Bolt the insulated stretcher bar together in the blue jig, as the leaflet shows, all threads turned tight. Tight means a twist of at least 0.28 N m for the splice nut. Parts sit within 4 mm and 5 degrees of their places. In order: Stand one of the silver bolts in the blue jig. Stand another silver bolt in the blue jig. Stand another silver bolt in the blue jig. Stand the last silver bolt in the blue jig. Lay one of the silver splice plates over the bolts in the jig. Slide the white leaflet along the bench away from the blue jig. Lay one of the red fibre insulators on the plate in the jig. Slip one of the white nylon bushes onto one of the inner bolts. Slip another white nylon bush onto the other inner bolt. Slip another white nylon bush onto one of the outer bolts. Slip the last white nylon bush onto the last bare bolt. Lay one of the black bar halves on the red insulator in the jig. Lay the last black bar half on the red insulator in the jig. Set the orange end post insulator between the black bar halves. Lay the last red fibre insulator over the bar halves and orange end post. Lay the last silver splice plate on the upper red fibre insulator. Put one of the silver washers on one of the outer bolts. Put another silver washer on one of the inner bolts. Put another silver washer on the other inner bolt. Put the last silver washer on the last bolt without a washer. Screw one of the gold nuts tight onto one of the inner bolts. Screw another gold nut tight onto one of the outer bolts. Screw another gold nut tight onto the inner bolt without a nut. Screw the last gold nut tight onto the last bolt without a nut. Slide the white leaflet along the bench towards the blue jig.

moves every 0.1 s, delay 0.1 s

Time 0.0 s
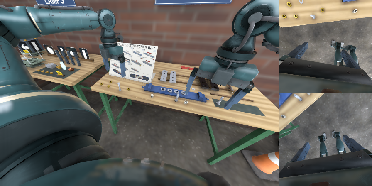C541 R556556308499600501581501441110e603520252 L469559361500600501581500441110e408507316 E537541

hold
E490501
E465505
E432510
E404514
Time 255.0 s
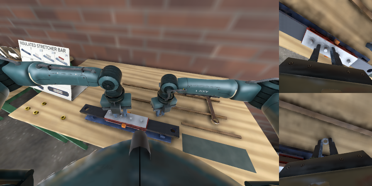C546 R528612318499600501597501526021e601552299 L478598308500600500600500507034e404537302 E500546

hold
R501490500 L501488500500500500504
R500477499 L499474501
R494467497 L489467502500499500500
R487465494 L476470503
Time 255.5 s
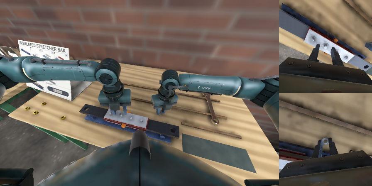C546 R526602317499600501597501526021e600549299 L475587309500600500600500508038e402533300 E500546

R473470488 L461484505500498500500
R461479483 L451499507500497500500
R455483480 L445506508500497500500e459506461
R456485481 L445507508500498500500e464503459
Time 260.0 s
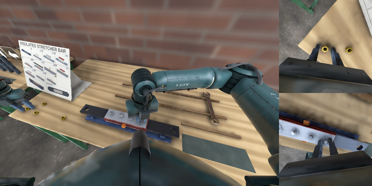C546 R502596300498600500597501526021e577546310 L338613325500600501594500533032e370543259 E500546

hold
hold
hold
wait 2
R500503500
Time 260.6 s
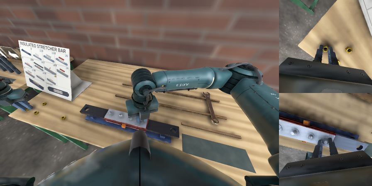C546 R502596300499600500597501526021e577546310 L338613325500600501594500533018e370543259 E500546

R500505500
R500505500
R500504500
hold
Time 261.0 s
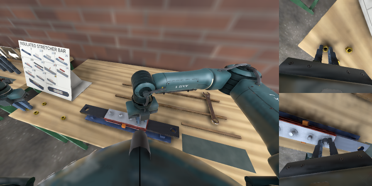C546 R502598300499600500597501526021e578547310 L338613325500600501594500533018e370543259 E500546

R500501500500500500513
hold
R501501500
hold
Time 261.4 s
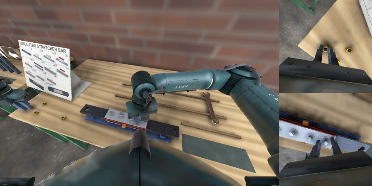C546 R502598300498600500597501526034e577547310 L338613325500600501594500533018e370543259 E500546

hold
hold
R501488500 L500487500
R502475500 L501473500
R510467500 L506464499
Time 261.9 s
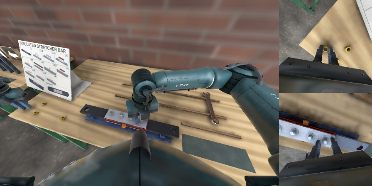C546 R503591300499600500597501526034e578544310 L339606325500600501594500533018e370541258 E500546

R521468501 L513463498
R536479503 L526468497
R547493503 L538476496
R553500502 L548487494
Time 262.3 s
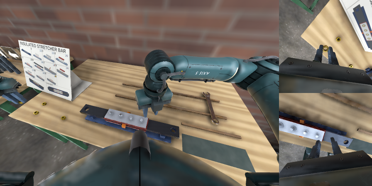C546 R520584301498600501597501526034e592540305 L352593324500600501594500533018e368539252 E500546

R554500502 L553495493
R553500503 L554499493
R553501503 L555500494
R553501503 L554500494
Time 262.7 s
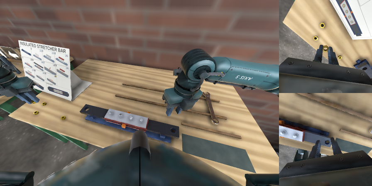C546 R543584303498600501597502526034e614541289 L376593322500600501594500533018e367539247 E500546

R554501503 L555500493
R553500503 L554499493
R553501503 L555500494
R552501503 L555500494
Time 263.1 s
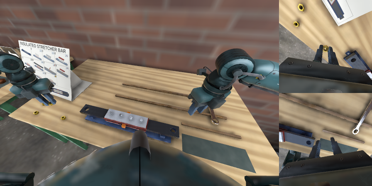C546 R566584304498600501597501526034e629541267 L400592319500600501594500533018e368539251 E500546

R550500503 L554499494
R542500503e508497476 L555499494e507491525
R529500502500500499500e505496478 L555499494
R515500501 L554498494
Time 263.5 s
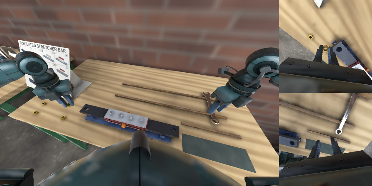C546 R581584306499600501597501526034e634539252 L421591317500600501594500533018e371536262 E500546

R505500500 L554500493
L553500494
L554499494
L554499494
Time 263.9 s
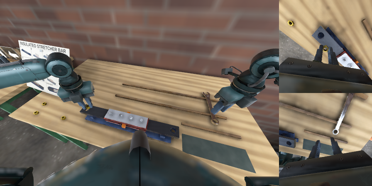C546 R583584306499600501597500526034e634539251 L448592315500600500594500533018e379535278 E500546

L556499493
L554499494
L555499494
L554499494e546496534
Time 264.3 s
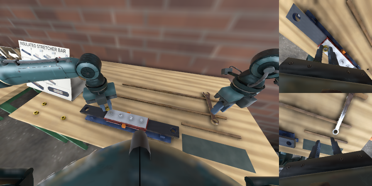C546 R583584306499600501597500526034e634539251 L472591312500600500594500533018e396535296 E500546

L552499494e546495529
L542499495
L530499496
L515499498
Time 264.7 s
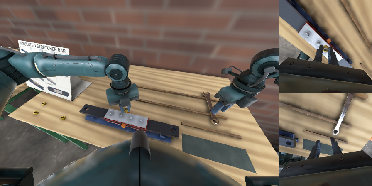C546 R583584306499600501597500526034e634539251 L488590310500600500594500533018e413533306 E500546

L505500499
hold
hold
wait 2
L502503493
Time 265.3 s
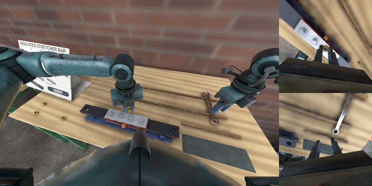C546 R583584306499600501597500526034e634539251 L488590310500600500594500533018e414533306 E500546

L504506486
L504505487
L503503492
L501504496499501500500
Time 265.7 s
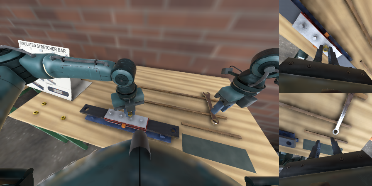C546 R583584306499600501597500526034e634539251 L490592306500600500594500533018e416534307 E500546

L500505499
L500505500
L500505500
L500506500
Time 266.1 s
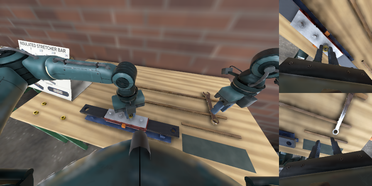C546 R583584306499600501597500526034e634539251 L490595305500600499595500532018e416535307 E500546

L500506500
L500504500
hold
hold
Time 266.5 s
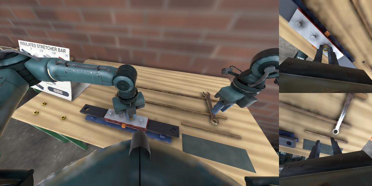C546 R583584306499600501597500526034e634539251 L490596305500600500595500532018e416536307 E500546

L500502501500522500500
L500502501500545500500e500499500
L500502501500554500500
L500502501500555500500
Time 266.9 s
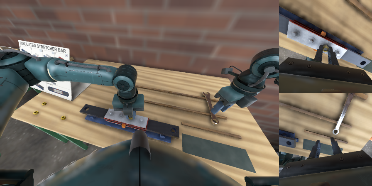C546 R583584306499600501597500526034e634539251 L490596305500600499598500481018e416536307 E500546

L500502501500555500500
L500502501500555500500e499498500
L500502501501555500500
L500502501501555500500
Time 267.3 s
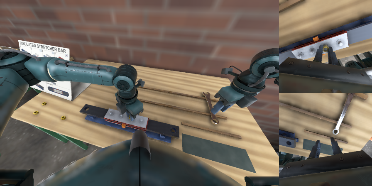C546 R583584306499600501597500526034e634539251 L490596305500600500544500410018e416536307 E500546

L500502501500554500500
L500502501500554500500
L500502501500555500500
L500502501501556500500e500497500
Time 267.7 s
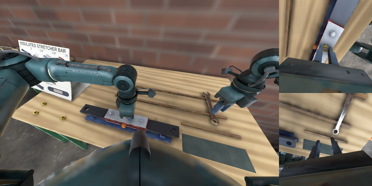C546 R583584306499600501597500526034e634539251 L490596305500600499464499407018e416537307 E500546

L500502501501554500500
L500502501500554500500
L500502501500555500500
L500502500501555500500
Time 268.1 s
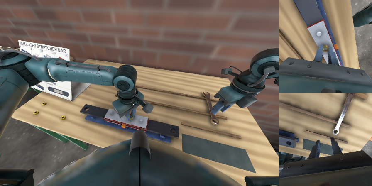C546 R583584306499600501597500526034e634539251 L490596305500600499412500452018e416536307 E500546

L500502500501555500500
L500502501500555500500e499499500
L500502501500555500500
L500502501500555500500
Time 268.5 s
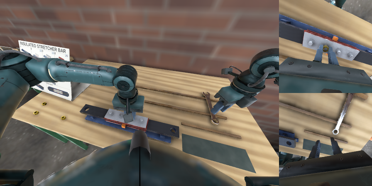C546 R583584306499600501597500526034e634539251 L490596305500600499405500531018e416536308 E500546

L500502500500555500500
L500502500500555500500e499498500
L500502500500555500500
L500502501500551500510
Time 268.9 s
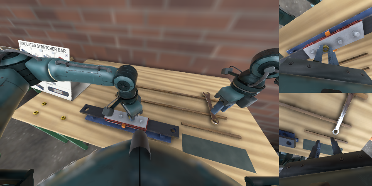C546 R583584306499600501597500526034e634539251 L490596305500600500457500590018e416536308 E500546

L500502501500533500500
L500501500500513500500
hold
L500500500500496500500
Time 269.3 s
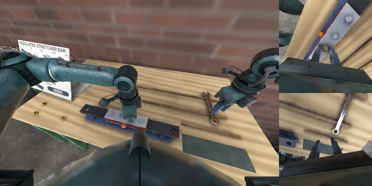C546 R583584306499600501597500526034e634539251 L490597305499600500486500599028e416536308 E500546

L500500500500477499500
L500500500500457499500
L500500500500449500500e499497500
L500500500500447500500
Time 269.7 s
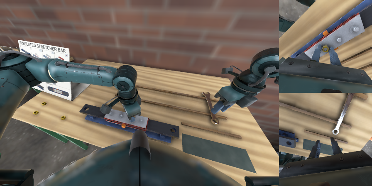C546 R583584306499600501597500526034e634539251 L490597305500600500438500579028e416536307 E500546

L500500500500446500500
L499500500500446500500
L500500500500447500500
L500500500500446500500e501498500
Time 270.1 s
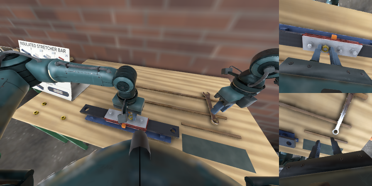C546 R583584306499600501597500526034e634539251 L490597305500600500400500510028e416537307 E500546

L500500500500446500500
L500500500500446500500
L500500500500446500500
L500500500500446500500e500497500
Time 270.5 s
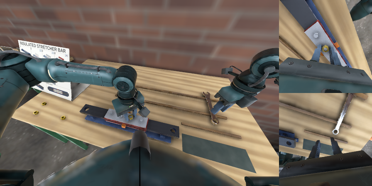C546 R583584306499600501597500526034e634539251 L490597305500600500424500435028e416537307 E500546

L500500500500447500500
L500500500500447500500
L500500500500447500500
L500500500500446500500
